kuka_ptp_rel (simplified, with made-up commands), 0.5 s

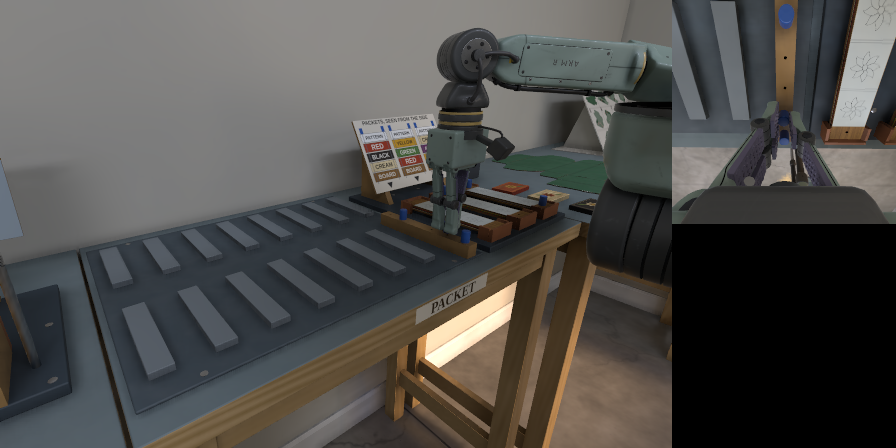R joints 85 106 -65 137 -61 94 -124, 509 -55 42, 0 0 -100, 2 -100 0, 12. Torso joints 585. Base. Camera 151 440 260, 75 -55 -36, -59 -80 -1

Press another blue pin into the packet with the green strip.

PTP_REL {A1 5.84, A2 -0.95, A3 5.01, A4 -4.20, A5 2.74, A6 5.95, A7 -7.70}
GRIP(0.5)
